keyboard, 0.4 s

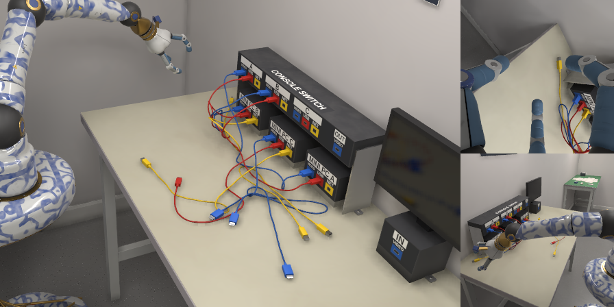R -125 758 1773, 58 71 40, 75 -26 -61, 80, tips 0 -48 147, 42 24 147, -42 24 147. Base. Camera 909, 4 53 84, 100 -7 0

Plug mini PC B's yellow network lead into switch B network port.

B 31 -24 0.0
